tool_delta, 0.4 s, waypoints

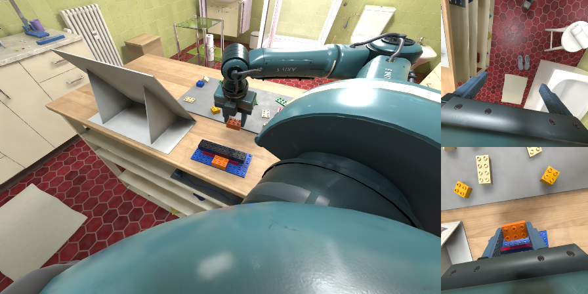R 48 367 431, 7 98 20, 93 1 -37, 47. L -592 145 134, 0 100 0, -46 0 -89, 110. Base. Head -48 49. Camera 462, 0 76 65, 100 0 0

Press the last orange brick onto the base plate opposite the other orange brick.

R448502526499499502490 L500500500 B500500500
